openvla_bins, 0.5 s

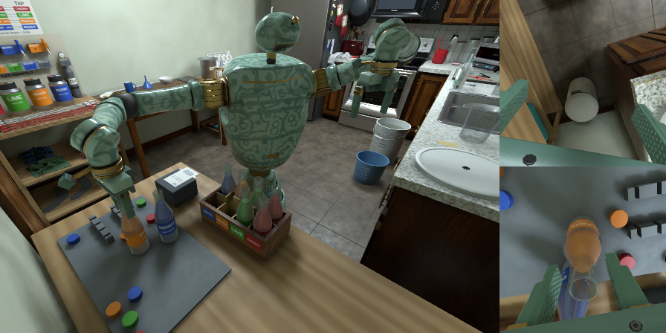R -338 114 629, 0 83 55, -78 -34 52, 48. L 386 -176 749, 0 84 55, 94 -18 28, 110. Base. Camera 615, 0 -83 -55

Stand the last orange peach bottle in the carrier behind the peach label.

128 128 128 128 128 128 0 128 128 128 128 128 128 255 128 128 128
